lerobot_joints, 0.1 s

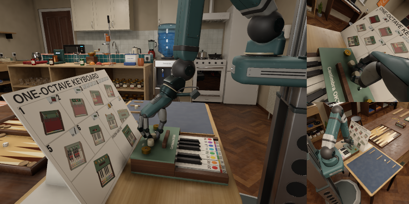R joints -44 46 129 -32 0, 372 323 69, -1 0 -100, 72 69 -1, 10, tips 16 33 124, 24 57 125, 6 59 124. Torso joints 695. Base. Camera 163 828 341, 37 -89 -28, -93 -38 -1
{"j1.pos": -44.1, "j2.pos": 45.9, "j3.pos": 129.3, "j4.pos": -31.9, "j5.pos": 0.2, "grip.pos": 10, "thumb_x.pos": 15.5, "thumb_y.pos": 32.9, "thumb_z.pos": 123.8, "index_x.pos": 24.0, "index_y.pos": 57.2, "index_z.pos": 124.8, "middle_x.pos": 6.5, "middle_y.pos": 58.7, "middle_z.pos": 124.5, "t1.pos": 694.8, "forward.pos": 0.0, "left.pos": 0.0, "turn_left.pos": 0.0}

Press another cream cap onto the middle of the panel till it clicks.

{"j1.pos": -44.1, "j2.pos": 45.8, "j3.pos": 129.3, "j4.pos": -31.8, "j5.pos": 0.2, "grip.pos": 12, "thumb_x.pos": 15.5, "thumb_y.pos": 30.8, "thumb_z.pos": 123.8, "index_x.pos": 24.0, "index_y.pos": 59.8, "index_z.pos": 124.8, "middle_x.pos": 6.6, "middle_y.pos": 60.7, "middle_z.pos": 124.4, "t1.pos": 694.7, "forward.pos": 0.0, "left.pos": 0.0, "turn_left.pos": 0.0}
